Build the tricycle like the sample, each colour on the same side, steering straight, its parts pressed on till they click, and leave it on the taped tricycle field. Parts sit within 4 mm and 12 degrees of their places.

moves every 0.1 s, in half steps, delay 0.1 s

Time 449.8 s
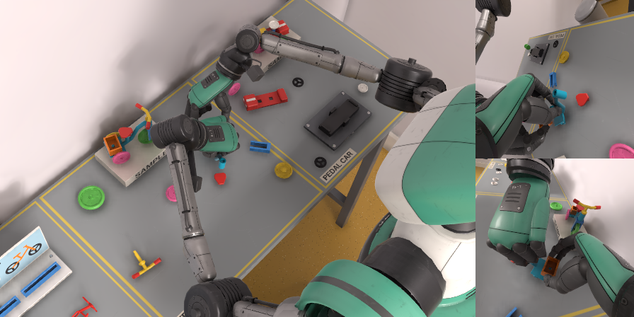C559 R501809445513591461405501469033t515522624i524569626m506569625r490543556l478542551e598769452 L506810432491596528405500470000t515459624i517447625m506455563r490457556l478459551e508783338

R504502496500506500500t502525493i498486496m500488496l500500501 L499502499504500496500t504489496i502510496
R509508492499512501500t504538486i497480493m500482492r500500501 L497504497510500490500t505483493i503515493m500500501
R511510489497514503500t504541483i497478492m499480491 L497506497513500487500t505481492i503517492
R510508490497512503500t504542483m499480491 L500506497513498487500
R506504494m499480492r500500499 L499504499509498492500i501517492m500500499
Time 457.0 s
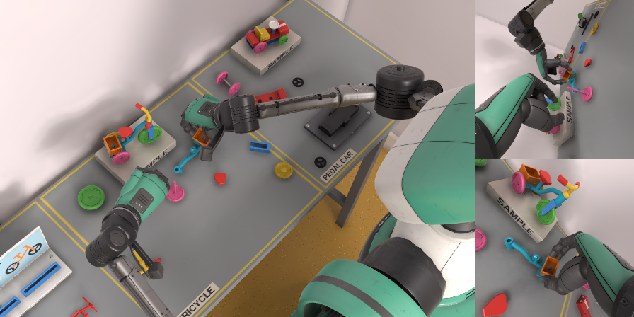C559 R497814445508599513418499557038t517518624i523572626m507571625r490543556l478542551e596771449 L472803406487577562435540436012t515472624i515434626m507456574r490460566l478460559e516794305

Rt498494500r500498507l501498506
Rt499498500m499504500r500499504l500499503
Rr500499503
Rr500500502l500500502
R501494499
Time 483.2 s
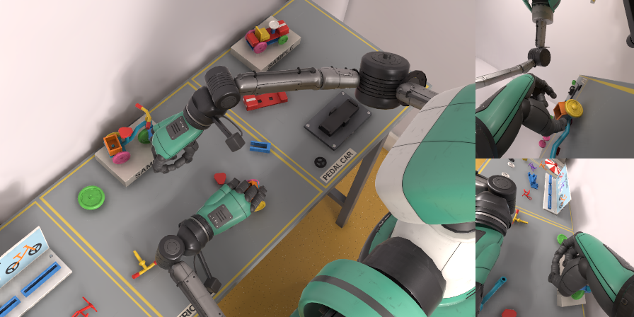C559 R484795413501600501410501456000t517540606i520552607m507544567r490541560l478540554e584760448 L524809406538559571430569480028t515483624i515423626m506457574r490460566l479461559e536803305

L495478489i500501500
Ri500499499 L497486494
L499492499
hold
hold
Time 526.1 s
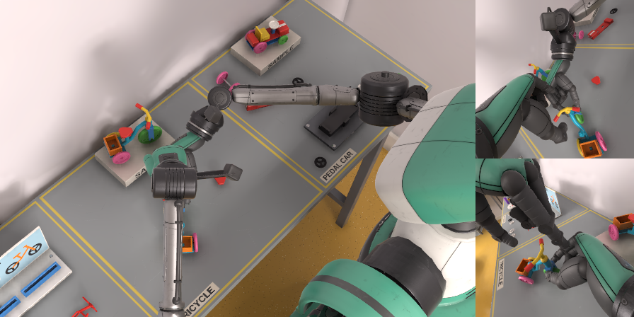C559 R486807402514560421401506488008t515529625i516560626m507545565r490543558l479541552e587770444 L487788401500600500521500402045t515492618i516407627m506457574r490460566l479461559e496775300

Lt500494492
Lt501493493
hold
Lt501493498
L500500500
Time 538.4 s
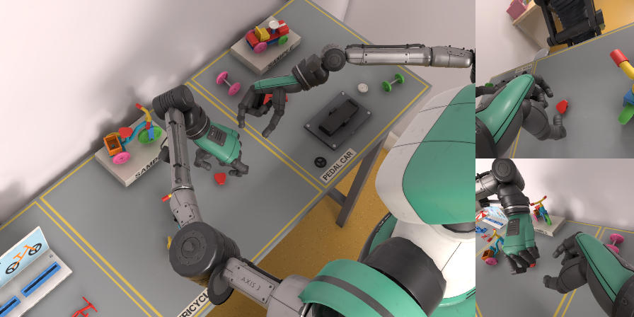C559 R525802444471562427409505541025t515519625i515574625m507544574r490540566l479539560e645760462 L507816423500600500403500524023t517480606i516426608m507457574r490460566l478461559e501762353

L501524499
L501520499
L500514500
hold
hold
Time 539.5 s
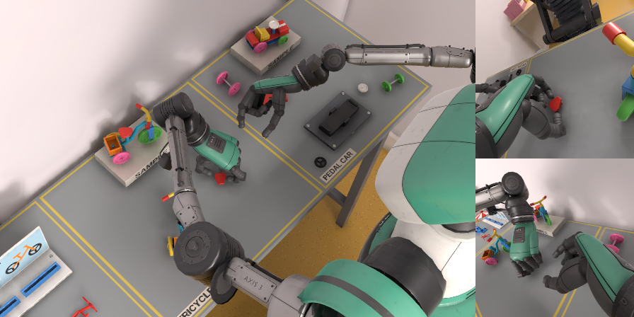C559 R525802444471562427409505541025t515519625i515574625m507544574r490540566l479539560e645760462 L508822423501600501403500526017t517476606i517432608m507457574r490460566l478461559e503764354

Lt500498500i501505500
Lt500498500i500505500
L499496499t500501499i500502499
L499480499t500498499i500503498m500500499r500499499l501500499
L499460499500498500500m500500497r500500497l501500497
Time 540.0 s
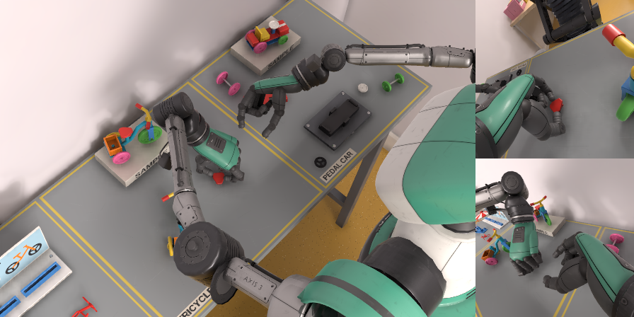C559 R525802444471562427409505541025t515519625i515574625m507544574r490540566l479539560e645760462 L507821423500600501403500525013t517475606i518437608m507457574r490460566l478461559e503764354

L497442497500490500500t500495499i501505498e472476480
L496436490501480499500t500495498i501506498m500500497r500500497e462474464
L490442481499460499500t500494497i501508497m500500497r500500497l500500498
L489448474500444497500t500494497m500500497l501499498
L486454472500434497500m500500497r500500497l501499498
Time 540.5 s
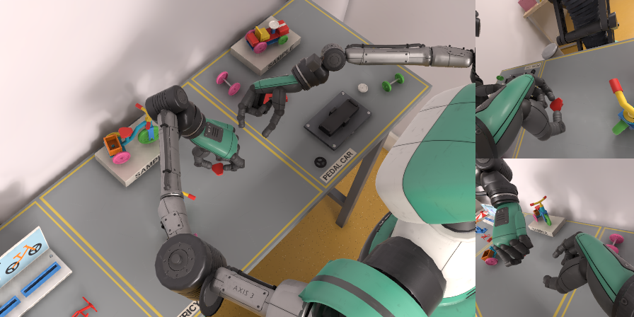C559 R525802445471562427409505541025t515519625i515574625m507544574r490540566l479539560e645760462 L506807421500600501400500505011t518473607i517436609m507457569r491460561l479461556e496760347

L485454470500432497500m500500497r499500497l500499498
L485458470499430499500
L485458470499430499500m500500497r500499498l500500498
L486462472500432497500
L486464472500432497500t499495497m500499498r500499498l500499498
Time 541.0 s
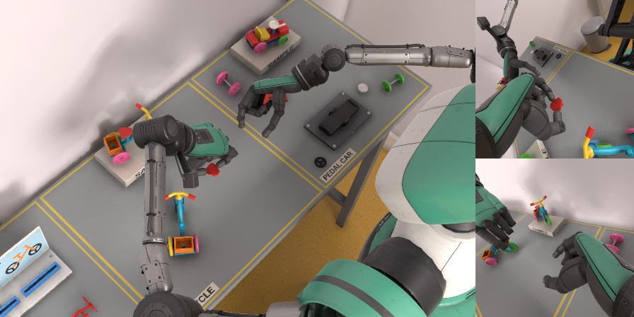C559 R525802444471562427409505541025t515519625i515574625m507544574r490540566l479539560e645760462 L503796413501600502415501447011t518473607i517436609m507457565r490460558l479460553e489762324

L488470470499432499500
L488472470499430499500
L486478472500430497500i502509496m500499499r499498499
L486482472500432497500
L486488472499432499500
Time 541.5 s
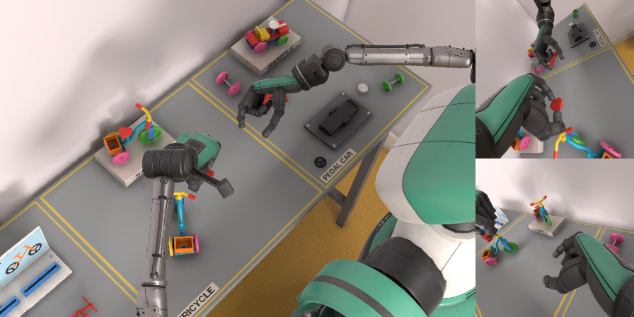C559 R525802444471562427409505541025t515519625i515574625m507544574r490540566l479539560e645760462 L499789406501600502462503408012t518473607i518436609m507455563r490458556l478459551e487759304

L486492472499432499500
L486496472500430497500
L488500473500430497500
L488504473497432497500
L488510470497432497500
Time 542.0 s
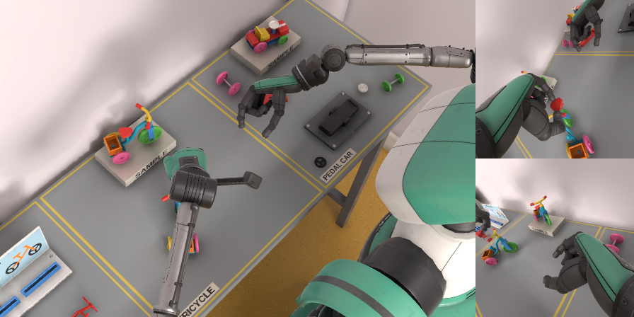C559 R525802444471562427409505541025t515519625i515574625m507544574r490540566l479539560e645760462 L496788399501600503521502402012t518473607i518436609m507455563r490457556l478459551e489756291

L486514472499430499500
L486516472499430499500
L488518473500430497500
L488520473499432499500
L489524472497432497500e497514525
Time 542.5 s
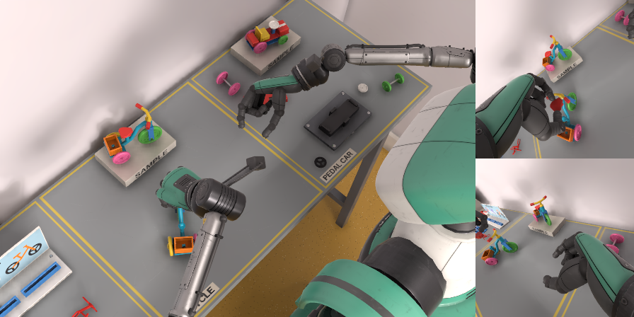C559 R525802444471562427409505541025t515519625i515574625m507544574r490540566l479539560e645760462 L492792391502600503574501433012t518473607i518436609m507455563r490457556l478459551e490758290

L488524473497434497500e495512530
L490528479499444499500e500516525
L493534484499458499500
L497542491499476499500
R500500500 L500542497
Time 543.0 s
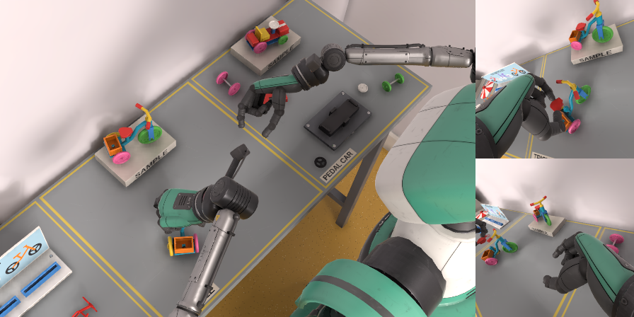C559 R525802444471562427409505541025t515519625i515574625m507544574r490540566l479539560e645760462 L490799386502600504597499474012t518473607i518436609m507455563r490457556l478459551e490762295

L503528500
hold
hold
hold
L497498500497500497500
L496498501493502490500
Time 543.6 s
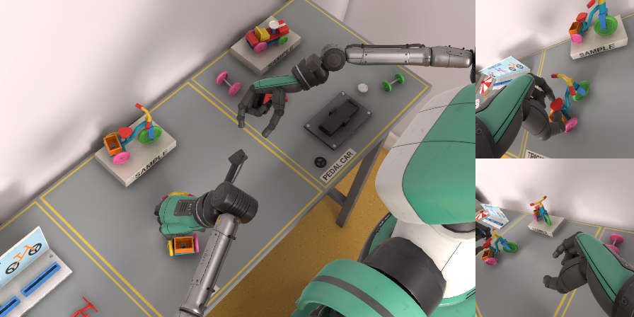C559 R525802445471562427409505541025t515519625i515574625m507544574r490540566l479539560e645760462 L490804386502600503597498476012t518473607i518436609m507455563r490457556l478459551e491765296

L496500501492502489500t498495497l500499500
L499504501
L500506500
L501508499
L501508499
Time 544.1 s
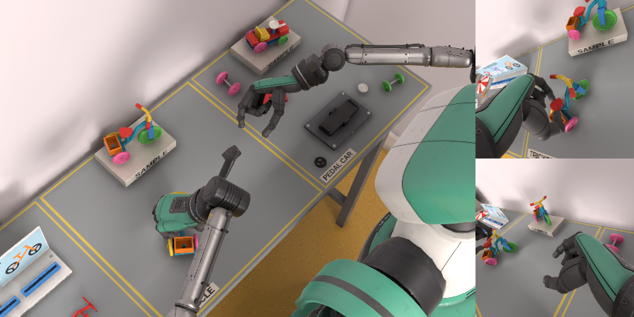C559 R525802445471562427409506541025t515519625i515574625m507544574r490540566l479539560e645760462 L489805386508600499597492475012t517473607i518436609m507455563r490457556l478458551e491765297

L500510500
hold
hold
hold
Lt499497499i500505498
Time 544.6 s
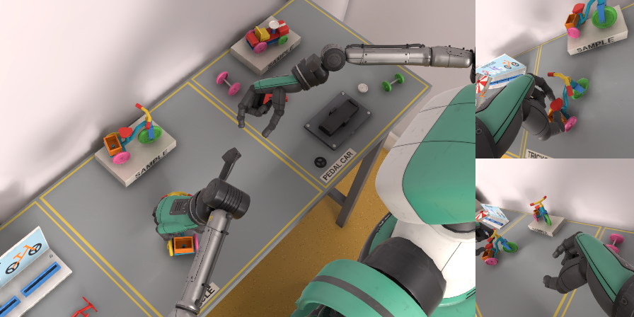C559 R525802445471562427409505541025t515519625i515574625m507544574r490540566l479539560e645760462 L489806386508600499597492475012t517473607i518436609m507455563r489457556l478458551e491765297

Lt500501500i500501500
Li500499500
Lt500502500i500498500
Lt500502500i500497500
Lt500504500i500494500m500501502r500501501l500501501
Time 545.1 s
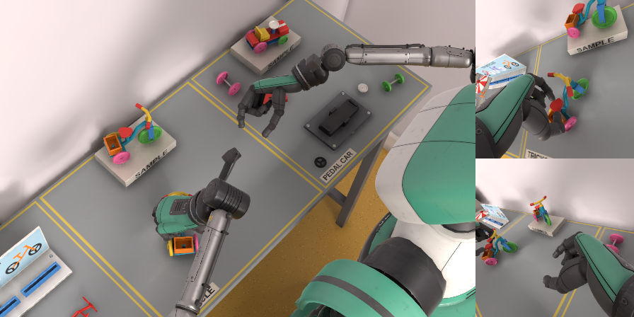C559 R525802445471562427409506541025t515519625i515574625m507544574r490540566l479539560e645760462 L489806386508600499597492475014t517474607i518435609m507455563r489457556l478458551e491765297

Li499495499m500501506r500501502l500500503
Lt499501499m500502507r500502506l500501504
Lm500501507r500501504l501502506
Lm500500506r501503504l501502503
L500494500r501502503l501500502
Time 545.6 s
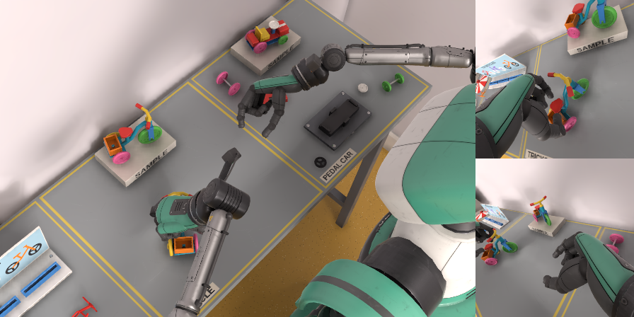C559 R525802445471562427409505541025t515519625i515574625m507544574r490540566l479539560e645760462 L489806386508600499597492475019t516477606i517429608m507457571r490459561l478460556e491765297

L500486500r500501503l500500502
L500480500t501500500l500500502
L501480499
L501486499r500499501
L500492500r500499501l501501501
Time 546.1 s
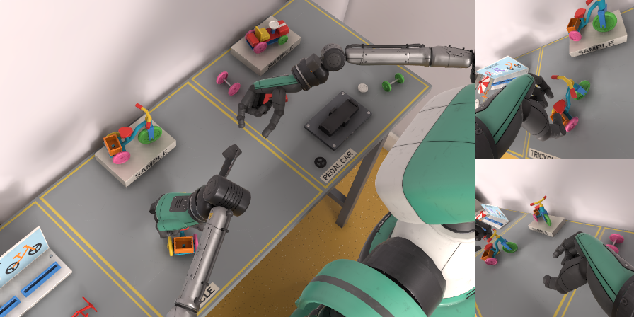C559 R525802445471562427409505541025t515519625i515574625m507544574r490540566l479539560e645760462 L489803386508600499597492475019t517477606i517429608m507456574r490461565l478460559e491764297

Lr500499501
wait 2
Lt500495500i500505500
hold
Li500505500
Li500505500
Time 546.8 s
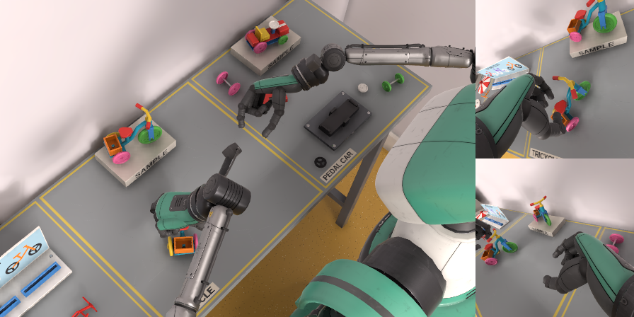C559 R525802445471562427409505541025t515519625i515574625m507544574r490540566l479539560e645760462 L489802386508600499597492475014t517474606i517433608m507456574r490460566l479461560e491764297

Lt500499500i500505500
Lt501498500i501505500
Lt501497500i501505500
Lt500496500i501505500
Lt500496500i501505500
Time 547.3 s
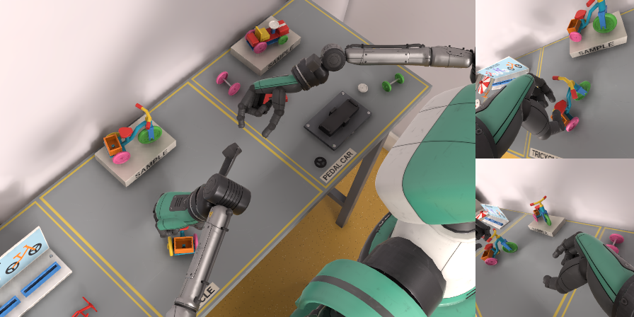C559 R525802445471562427409505541025t515519625i515574625m507544574r490540566l479539560e645760462 L489802386508600499597492475007t518470607i518440608m507456574r490460566l479461560e491764297

Lt500496500i501505500
Lt500497500i500505500
Lt500497500i500505500
Lt500497500
Lt500496500
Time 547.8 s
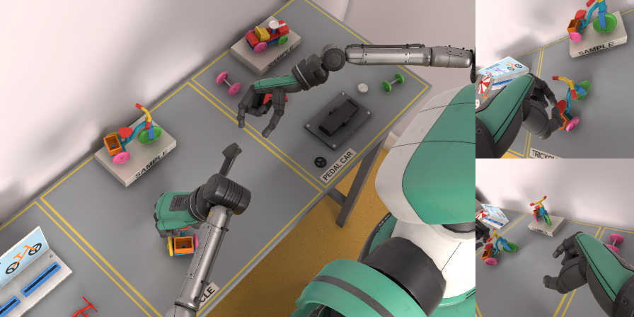C559 R525802445471562427409505541025t515519625i515574625m507544574r490540566l479539560e645760462 L489802386508600499597492475000t518465607i519447608m507456574r490460566l479461560e491764297

L503504500
L510514502499500496500t500495499i500500499
L510522502497500494500t500495499
L507526502t500497498i501503498
L503526500t500499498m500500498r500500498l500500498
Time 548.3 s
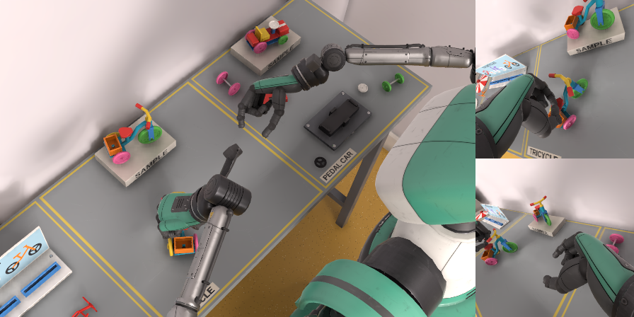C559 R525802445471562427409505541025t515519625i515574625m507544574r490540566l479539560e645760462 L491805386510599498596490475000t518460607i519448608m507456574r490460566l479461560e491765298

L501526499m500500497r500500497l500500497
L503534497m500500497r500500497
L503540497t500494498i500505499m500500497r500499498l500499498e503504494
L504542496t502484492i502513493r500499498l500499498
L504542496t504475485i504519487m500500497r500499497l501499498
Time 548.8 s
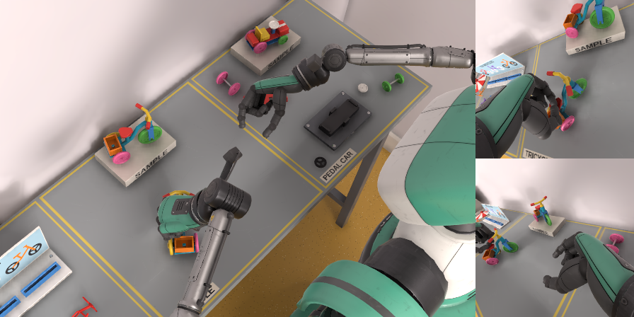C559 R525802444471562427409505541025t515519625i515574625m507544574r490540566l479539560e645760462 L490807387509600500597492476000t518462604i520451604m507456570r490460562l479461557e492766297

L504532496t504474484i505520486m500500497l501499498
L504516496m500500497r500500497l500499498
L504502496m500500497r500499497l500500498
L504500496i505521484m500500497l500500498
Lt504476482r500499498l500499498
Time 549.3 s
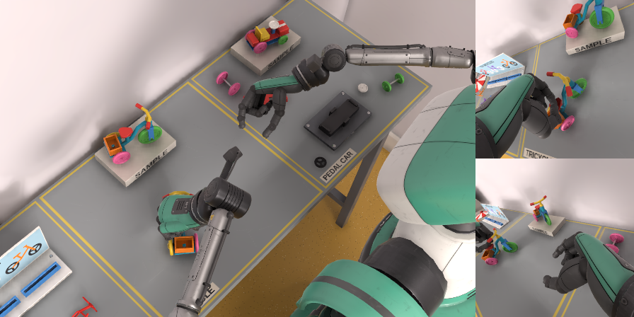C559 R525802445471562427409506541025t515519625i515574625m507544574r490540566l479539560e645760462 L491806386510600499596490475000t518460605i520450606m507456566r490459558l478459553e491765297

L503502497i505521482m500499498l500499498
Lr499499498
Lt503481486i504517486m500499497r499499498l500499498
L500498500500500500500t503484487i504515488m500500498
L500492497t501494494i501503495m500501502r500501502l500501501
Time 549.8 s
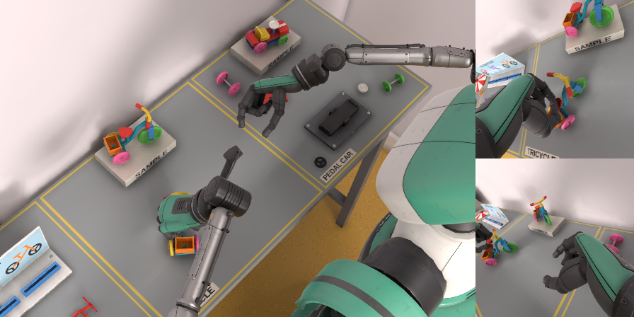C559 R525802445471562427409505541025t515519625i515574625m507544574r490540566l479539560e645760462 L491806386510599498596490475000t518459606i520450607m507455563r490457556l478458551e491765298

L500482492t499513500i498484501m500502507r500502506l502503505
L502472487t498523501i497473502m499501511r500501507l501503508
L502462484t498523503r500501505l500501505
L502454482m500499506l500500502
L502454482t500504500i499497500r500500502l500500502
